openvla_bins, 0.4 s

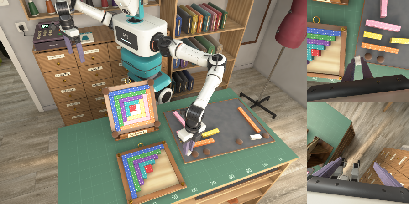R -443 -268 1175, 0 74 67, -69 -48 53, 128. L 171 238 1011, 0 74 68, 83 -37 41, 23. Base. Camera 939, 0 -74 -68

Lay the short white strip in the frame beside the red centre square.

128 128 128 128 128 128 255 61 145 109 128 148 147 1 128 128 128
